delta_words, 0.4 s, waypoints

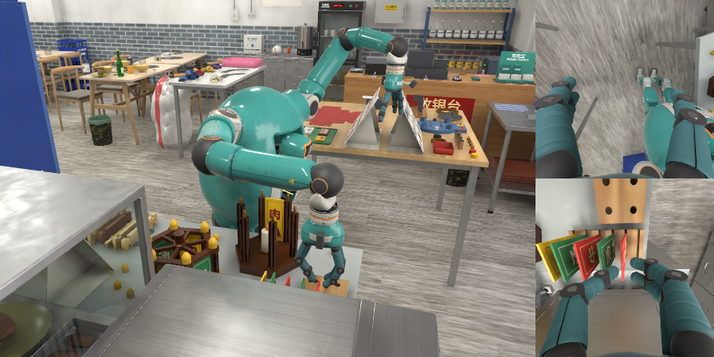R 116 566 774, 0 100 1, 97 0 -25, 15, tips 0 -17 145, 12 16 147, -12 16 147. L 448 386 1515, 0 100 0, -62 0 -78, 126, tips 0 75 145, 12 -74 147, -12 -74 147. Base. Camera 756, 0 39 92, 100 0 0

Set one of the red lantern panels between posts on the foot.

R right 4 down 40 near 3 cw 2 open 1t500500500i500500500m500500500 L right 0 B500500500
